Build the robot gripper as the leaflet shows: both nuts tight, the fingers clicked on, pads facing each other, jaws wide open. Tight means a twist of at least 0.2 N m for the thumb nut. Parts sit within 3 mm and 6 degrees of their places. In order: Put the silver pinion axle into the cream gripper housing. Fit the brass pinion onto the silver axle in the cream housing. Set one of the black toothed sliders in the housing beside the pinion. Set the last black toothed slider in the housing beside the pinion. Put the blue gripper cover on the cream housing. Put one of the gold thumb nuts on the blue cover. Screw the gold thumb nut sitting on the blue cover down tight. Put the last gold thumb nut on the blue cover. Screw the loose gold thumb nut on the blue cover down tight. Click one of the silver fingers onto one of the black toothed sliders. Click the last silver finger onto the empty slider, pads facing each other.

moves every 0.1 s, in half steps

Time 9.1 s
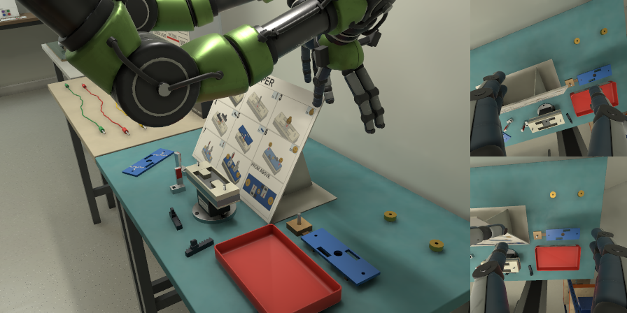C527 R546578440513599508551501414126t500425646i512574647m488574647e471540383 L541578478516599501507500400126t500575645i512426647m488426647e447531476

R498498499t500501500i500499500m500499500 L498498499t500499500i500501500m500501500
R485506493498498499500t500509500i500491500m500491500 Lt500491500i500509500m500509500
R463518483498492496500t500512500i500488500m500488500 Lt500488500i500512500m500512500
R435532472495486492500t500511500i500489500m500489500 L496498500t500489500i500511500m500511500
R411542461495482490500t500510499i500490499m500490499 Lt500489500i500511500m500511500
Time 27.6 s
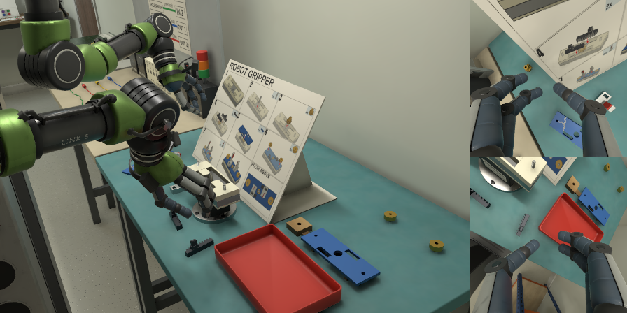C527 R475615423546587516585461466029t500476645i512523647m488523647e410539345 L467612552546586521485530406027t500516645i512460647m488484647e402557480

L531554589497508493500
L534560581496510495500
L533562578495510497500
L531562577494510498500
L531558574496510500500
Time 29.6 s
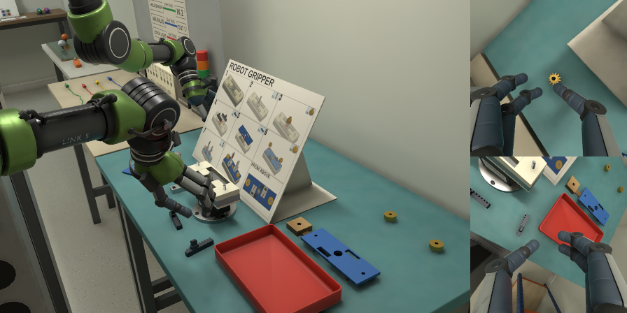C527 R475615424546587516585461466029t500476645i512523647m488523647e410539345 L478633579551585510476525406029t500517645i512460647m488483647e419555515

hold
hold
hold
Lm500499500
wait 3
L509506494
L519514489500502500500
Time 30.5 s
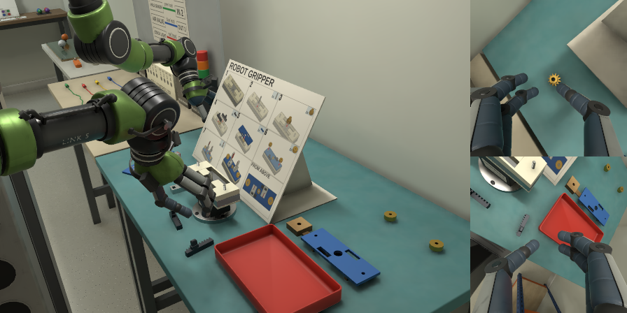C527 R475615424546587516585461466029t500476645i512523647m488523647e410539345 L479634578551585510476525406035t500521645i512460647m488477647e420555515

L525526487
L525534487
L517534492501500503500
L508528495
L501516498
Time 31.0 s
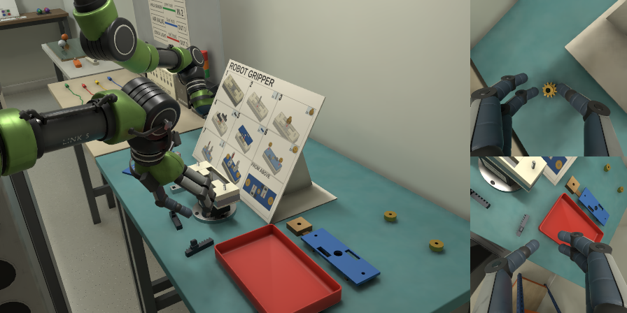C527 R475615424546587516585461466029t500476645i512523647m488523647e410539345 L483641577550586510475525406035t500521645i512460647m488477647e422553518

hold
hold
hold
Lt500493500m500507501
hold
Lm500508500
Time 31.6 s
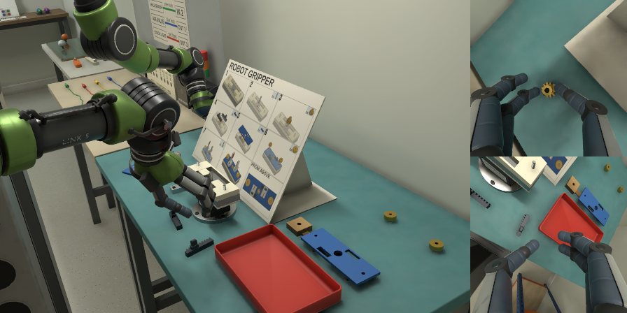C527 R475615424546587516585461466029t500476645i512523647m488523647e410539345 L483641577550586510475525407028t500516645i512460647m488481648e423553518

Lt500498500m500509499
hold
Lm500507499
Lm500510498
Lt500499500m500512497
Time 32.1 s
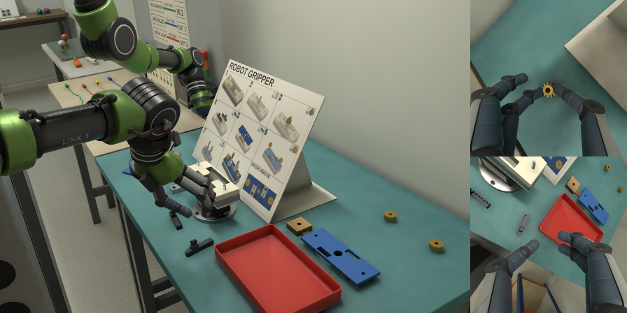C527 R475615424546587516585461466029t500476645i512523647m488523647e410539345 L483641577550586510475525407024t500515646i512460647m488488648e423553518

Lt500498500m500513495
Lt500496499
Lt500494498m500510495
hold
hold
L501484498
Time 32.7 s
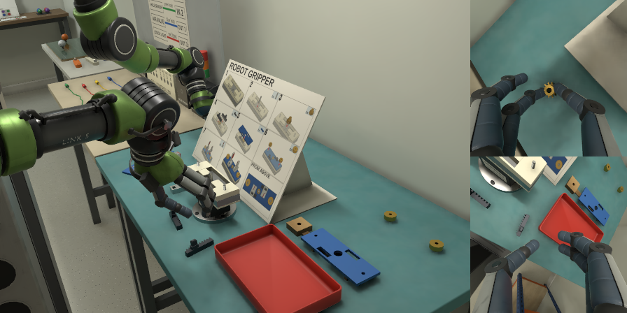C527 R475615424546587516585461466029t500476645i512523647m488523647e410539345 L483641577550586510475525407024t500516646i512460647m488490647e423553518

L501466498501500498500
L499440497502500497500
L494420494505500496500
L489402488510498492500
L486392481515496491500
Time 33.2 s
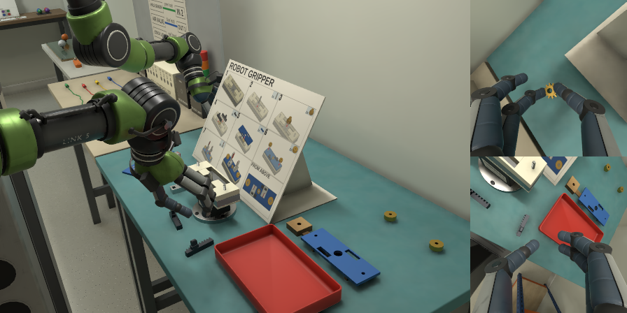C527 R475615424546587516585461466029t500476645i512523647m488523647e410539345 L483627576552585512476529407023t500516646i512460647m488491647e419556511

L482392472518496487500
L477398459518494488500
L465422437514494493500
L455450411508494498500
L449476391501496503500
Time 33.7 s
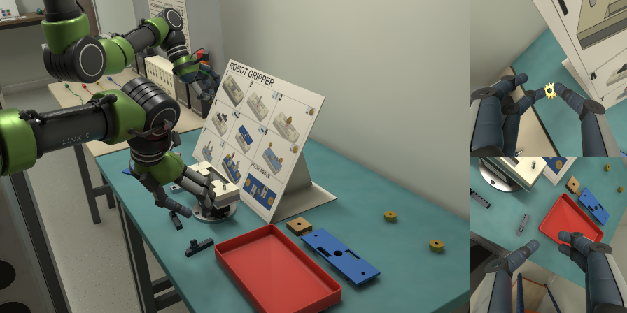C527 R475615424546587516585461466029t500476645i512523647m488523647e410539345 L476607565556579525482541410023t500516646i512460647m488491647e408558491

L445490382495496508500
L449496379491494518500
L457500382489488528500
L469500385488478540500
L479502389489472547500
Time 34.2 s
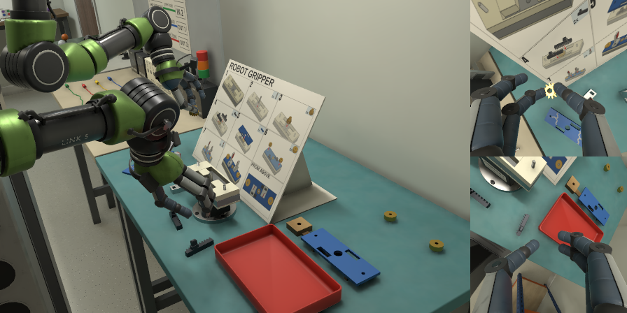C527 R475615423546587516585461466029t500476645i512523647m488523647e410539345 L466606538540589524484532407023t500516646i512460647m488491647e394555473

L479500389491470551500
L475502387493474548500
L474502386496482543500
L478500386497494534500
L489500395495516518500
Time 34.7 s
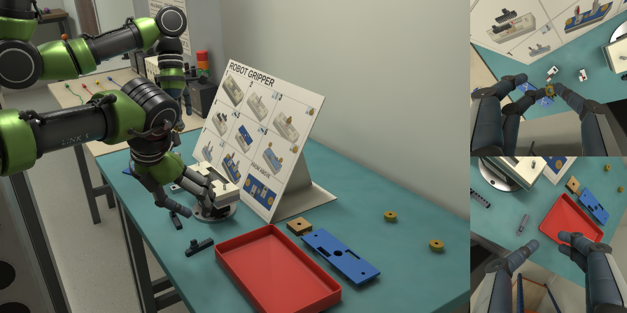C527 R475615424546587516585461466029t500476645i512523647m488523647e410539345 L459607512502597524490524404023t500516646i512460647m488491647e382553480

L501500406489538502500
L515500417485556486500
L525500424480566475500
L533500423478570467500
L536498421475566460500
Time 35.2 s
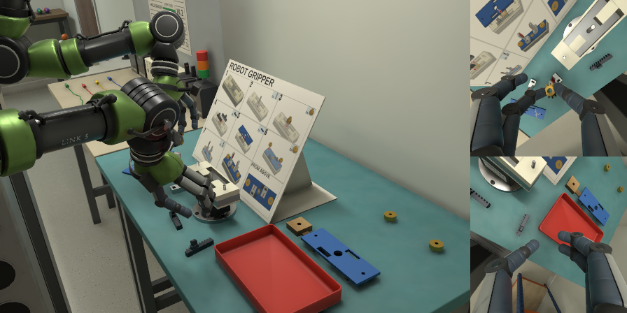C527 R475615423546587516585461466029t500476645i512523647m488523647e410539345 L463607492519598511454518413023t500516646i512460647m488491647e376552487

L540498419475560458500
L544502417476552456500
L550512418480538461500
L553524429486522470500
L544534450492510483500
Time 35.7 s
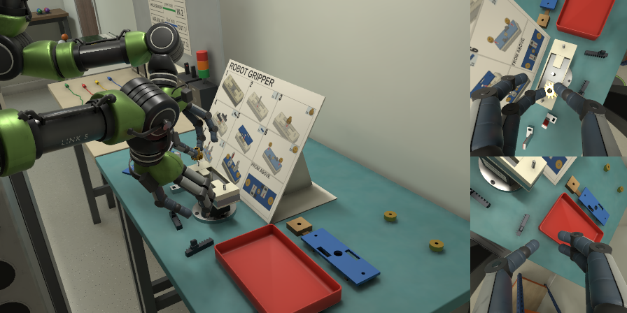C527 R475615423546587516585461466029t500476645i512523647m488523647e410539345 L474608473546587485432524431023t500516646i512460647m488491647e374552491

L530538472
L516528489498502499500
L509516497
L503506499
hold
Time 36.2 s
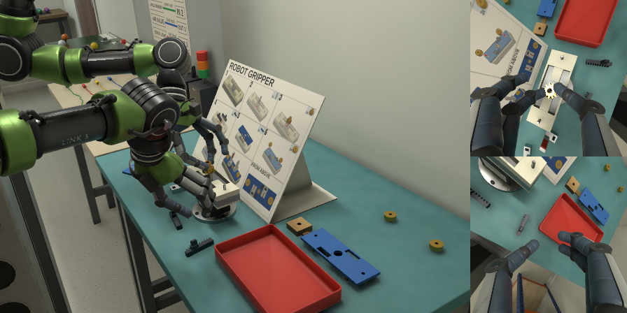C527 R475615423546587516585461466029t500476645i512523647m488523647e410539345 L478614469548586482431525432023t500516646i512460647m488491647e378553493

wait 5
L499500502
hold
hold
hold
L503500502498496499500
L504500505496494500500
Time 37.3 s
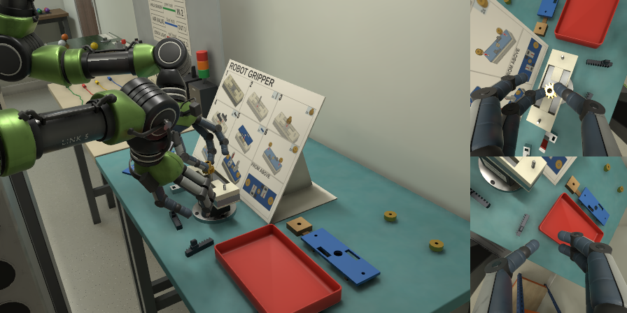C527 R475615423546587516585461466029t500476645i512523647m488523647e410539345 L478614470549585482432525431023t500516646i512460647m488491647e378553493

L504500505492492497500
L504502505493492496500
L502506504495494497500
L501508503
L499508502
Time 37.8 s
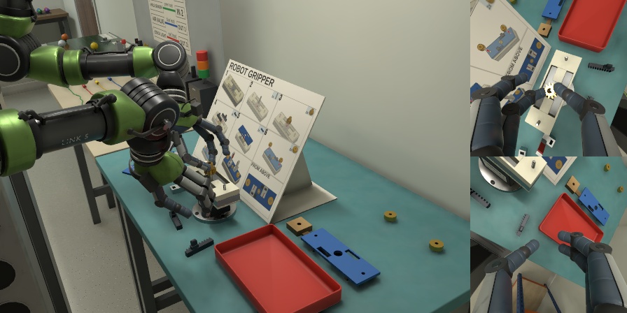C527 R475615423546587516585461466029t500476645i512523647m488523647e410539345 L479615470551584481435523427023t500516646i512460647m488491647e377553491

L500506500
hold
hold
hold
L500506500
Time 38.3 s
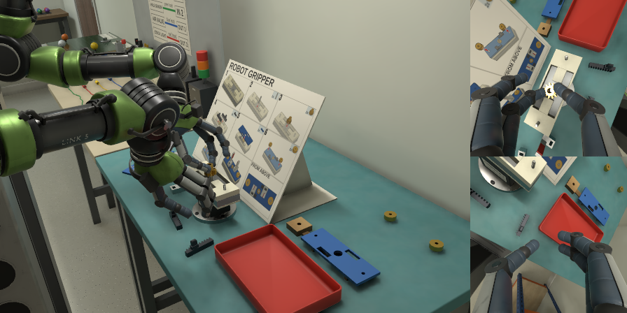C527 R475615423546587516585461466029t500476645i512523647m488523647e410539345 L479616470551584481435523427023t500516646i512460647m488491647e377553491

L499512502
L499518502
L499520502
L500520500
L500516500
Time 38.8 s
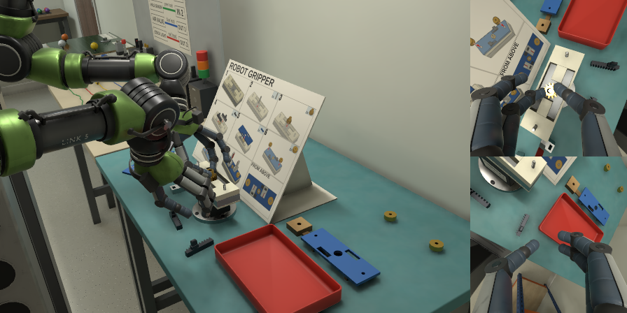C527 R475615423546587516585461466029t500476645i512523647m488523647e410539345 L479620470551584481435523427023t500516646i512460647m488491647e377553491

L500510500
hold
hold
hold
Lt500511500m500494499
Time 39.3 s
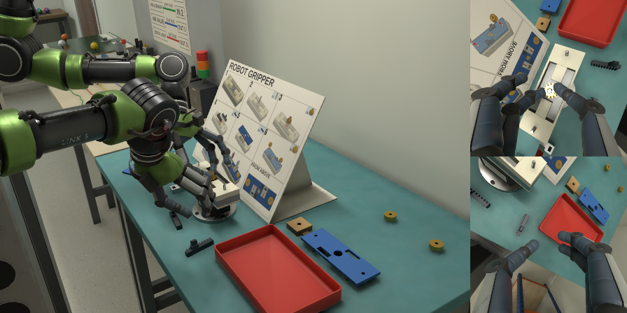C527 R475615423546587516585461466029t500476645i512523647m488523647e410539345 L479621470551584481435523427024t500516646i512460647m488491647e378553491

Lt500509499
Lt500508498m500493499
Lt500503499m500491500
Lt500498500m500494501
Lt500496501
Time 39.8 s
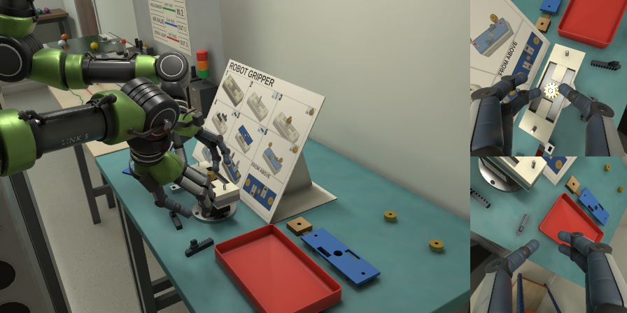C527 R475615423546587516585461466029t500476645i512523647m488523647e410539345 L479621470551584481435523427036t500524645i512460647m488481646e378553491

Lt500495502m500499501
Lt500497501
Lt500499500
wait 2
R500494500 L499496502
R500482500e500482500 L499482502e500482500
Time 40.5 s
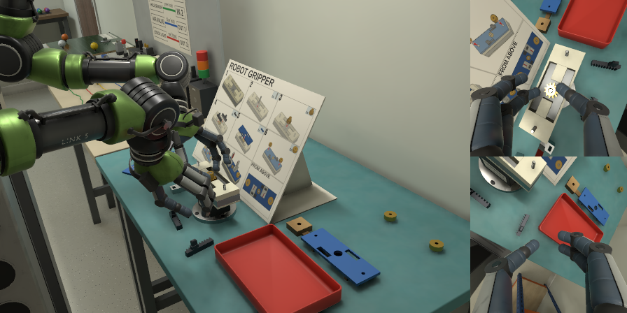C527 R475615423546587516585461466029t500476645i512523647m488523647e410539345 L479620470551584481435523427033t500520646i512460647m488480647e378553491

R500466500e500464500 L500466500e500464500
R500454500e500452500 L500454500e500450500
R500458500e500454500 L500458500e500454500
R500470500e500468500 L500470500e500468500
hold
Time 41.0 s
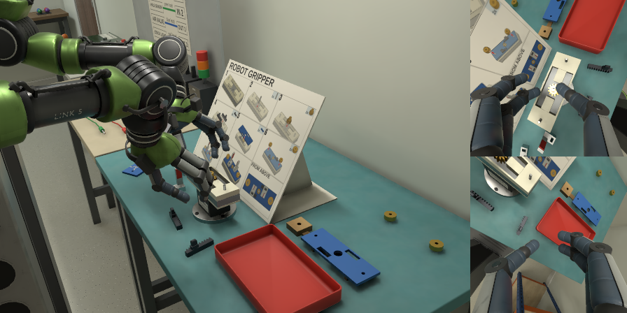C527 R475606423546587516585461466029t500476645i512523647m488523647e410530345 L479612470551584481435523427033t500520646i512460647m488480647e378544491

hold
hold
L475488494504514498500
R496504502 L450474485507530497500
R489528510 L418462476512550493500
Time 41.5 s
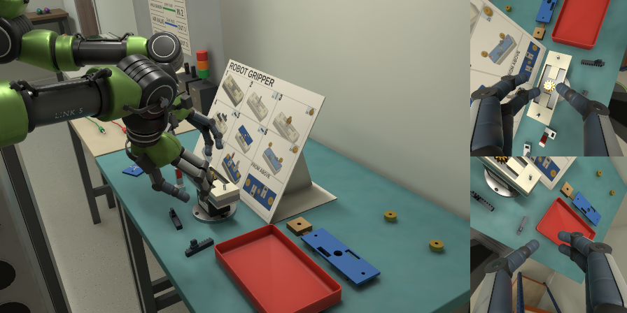C527 R474607424546587516585461466029t500476645i512523647m488523647e410530345 L474609469550584478428526436033t500520646i512460647m488480647e375543492

R480560520 L399456468513562491500
R472592529 L385458464515570488500
R467612536 L382464462513572487500
R469602533 L383474463511572486500
R477580525 L390482467509568487500
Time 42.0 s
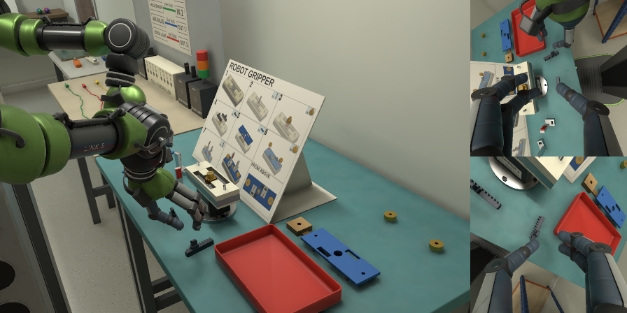C527 R468628430547587516585461466029t500476645i512523647m488523647e428535343 L447601460542582461409539486033t500520646i512460647m488480647e359534503

R486548515 L407492474508556488500
R493524507 L429500481504542491500
R496508502 L458504487502526494500
hold
hold
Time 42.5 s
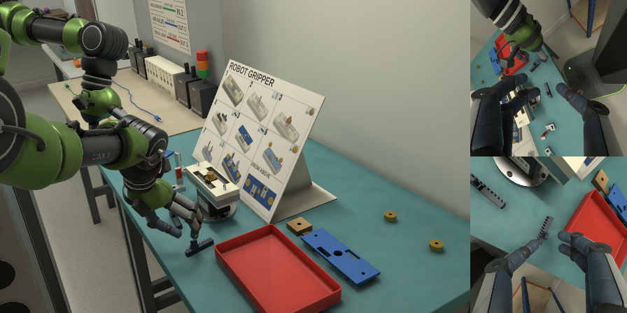C527 R467632432546587516585461466029t500476645i512523647m488523647e432537344 L435601457536581454411545510033t500520646i512460647m488480647e357529519

hold
hold
hold
hold
hold
hold
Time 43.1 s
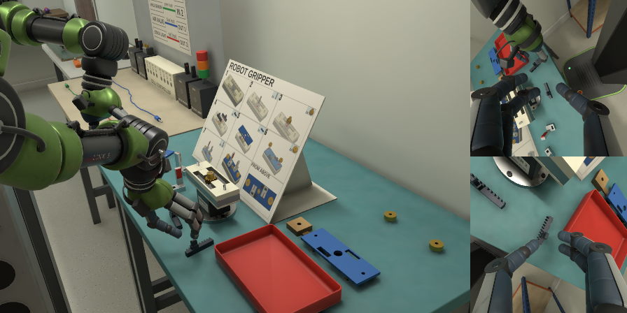C527 R467632432546587516585461466029t500476645i512523647m488523647e432537344 L435601456536581454411544510033t500520646i512460647m488480647e357529519

R503500499
hold
R503500499
hold
hold
Rt500509500i500510500
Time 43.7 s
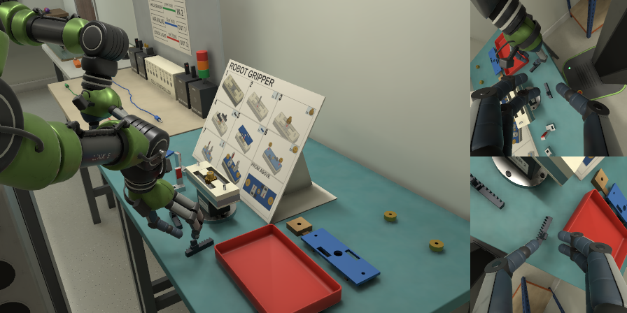C527 R467632432546587516585461466029t500477645i512523647m488523647e432537345 L435601456536581454411544509033t500520646i512460647m488480647e357529519

Rt500513500i500515500
Ri500515500
Ri500511500
hold
hold
hold
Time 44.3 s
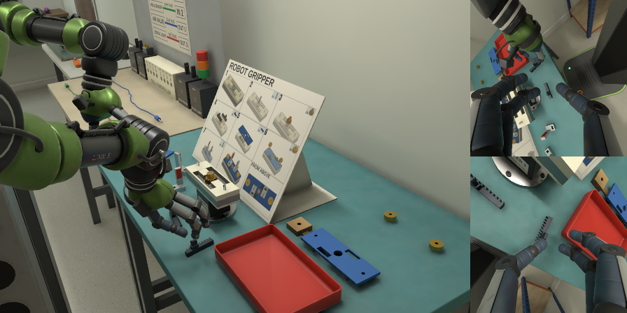C527 R467632432546587516585461466025t500489645i512541647m488523647e432537345 L435601456536581454411544509033t500520646i512460647m488480647e357529519

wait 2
R505508508
R508518517
R510530521
R507536519
R504536512
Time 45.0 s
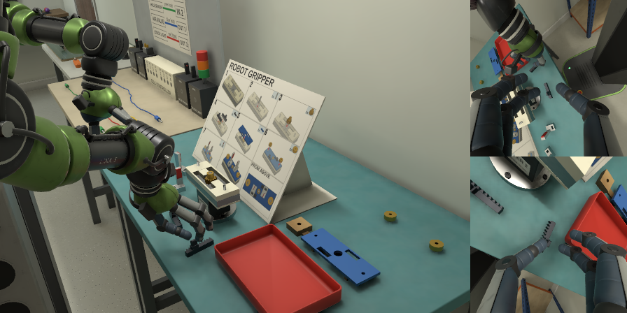C527 R469637435546587516585461466025t500489645i512541647m488523647e433539349 L435601456536581454411544509033t500520646i512460647m488480647e357529519

R501528506
R502516501
hold
hold
hold
Rt500508497m500493501
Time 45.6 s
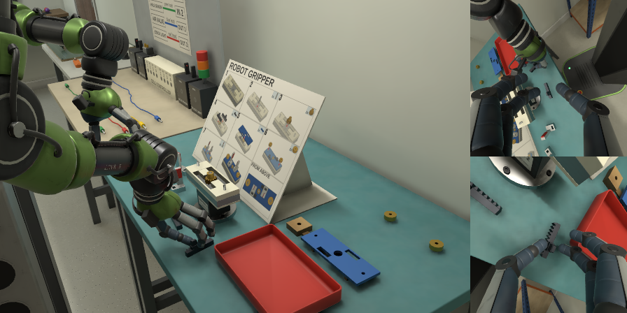C527 R469641435546587516585461466025t500489645i512541647m488523647e433540351 L435601456536581454411544509033t500520646i512460647m488480647e357529519

R500500500
Rt500506498m500492501
Rm500491499
hold
Rm500491498
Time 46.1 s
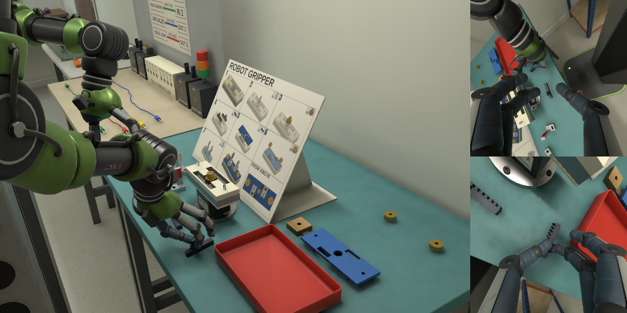C527 R469641435546587516585461466014t500496643i512541647m488514648e433540351 L435601456536581454411544509033t500520646i512460647m488480647e357529519

Rt500502499m500488497
Rm500487496
Rt500504498m500486494
Rt500505497
Rt500506497
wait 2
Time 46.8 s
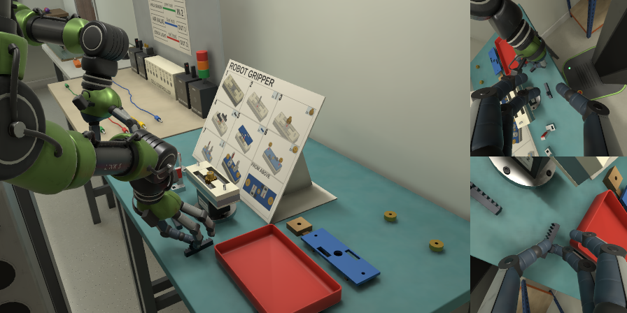C527 R469641435546587516585461466013t500496643i512541647m488511647e433540351 L435601456536581454411544509033t500520646i512460647m488480647e357529519

R500484500
R500468500
R500454500
R500450500500498500500
R502450504498490499500
